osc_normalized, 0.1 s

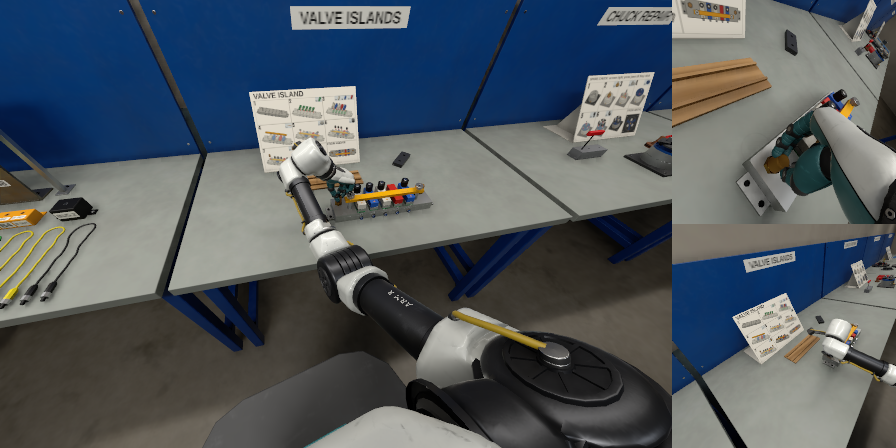R 622 -278 66, 0 -1 -100, 23 -97 1, 7, tips 1 34 122, 24 52 124, 10 60 125, -11 43 57, -22 41 51. Base. Head -23 46. Camera 92 -34 571, 61 -27 -75, -39 -92 2

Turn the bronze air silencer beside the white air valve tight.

[0.000, -0.001, 0.002, 0.000, -0.001, -0.011, 1.00, 0.006, 0.005, -0.006, 0.003, 0.009, 0.002, 0.000, 0.000, 0.000, 0.001, 0.008, -0.004, 0.000, 0.000, 0.000, 0.000, 0.000, 0.000, 0.000, 0.000]
